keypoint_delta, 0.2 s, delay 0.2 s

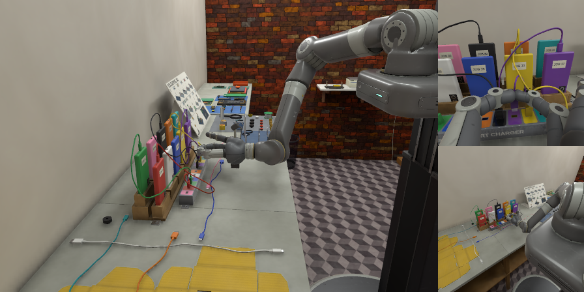R -82 443 1171, -98 2 17, 17 10 98, 0, tips 0 -4 159, 30 126 156, 0 15 162, -30 126 155. Base. Camera 1338, 0 34 94, 100 1 0

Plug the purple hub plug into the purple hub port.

R499502500500500501500500501t500513489i500500500m500488495 B500500500
